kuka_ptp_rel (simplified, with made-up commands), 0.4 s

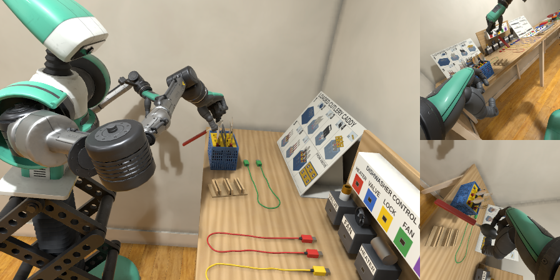R joints 108 45 -84 119 69 -58 -1, 509 -24 229, 54 -13 -83, 30 95 5, 16, tips 17 25 106, 17 67 107, 6 45 63, -10 42 56, -22 42 50. L joints -22 28 52 137 102 -86 -25, 303 284 122, 9 -48 -87, -76 53 -37, 19, tips 16 -23 107, 17 -71 108, 6 -43 74, -10 -41 66, -21 -40 59. Torso joints 233. Base. Camera 342 -846 583, 15 89 -43, 99 -13 7

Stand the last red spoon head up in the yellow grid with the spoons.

R: PTP_REL {A1 1.83, A2 -16.96, A3 -5.75, A4 -0.84, A5 -29.69, A6 -4.13, A7 11.70}
R: GRIP(0.4)
L: PTP_REL {A1 0.19, A2 0.13, A3 0.50, A4 0.29, A5 0.39, A6 -0.18, A7 0.43}
L: GRIP(19.7)
SET_torso({t1 -2.6})
